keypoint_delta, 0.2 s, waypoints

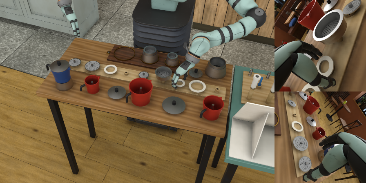R -306 816 1179, 0 100 -1, 40 -1 -92, 74, tips 13 -4 105, 18 83 105, 3 82 105. L 184 961 971, -1 100 -1, 73 2 69, 60, tips 13 -3 104, 18 -75 105, 3 -76 105. Base. Camera 1788, -1 73 69, 100 1 0

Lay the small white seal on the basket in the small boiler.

R500500500502500496498500505t500500500i500499500m500500500 L500501501504499502498499496t500501500i500500500m500500500 B500500500
